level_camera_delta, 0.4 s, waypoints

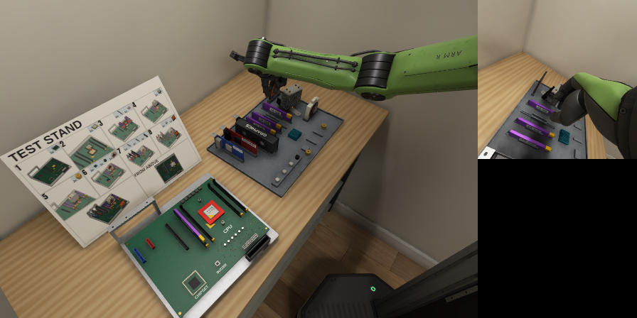R 101 567 747, -2 100 10, 64 -6 76, 13, tips 15 33 124, 24 60 126, 6 61 125, -10 40 66. Base. Camera 730, 0 78 63, 100 0 0

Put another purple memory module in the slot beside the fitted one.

R497622498491496512499r500500501 B500500500
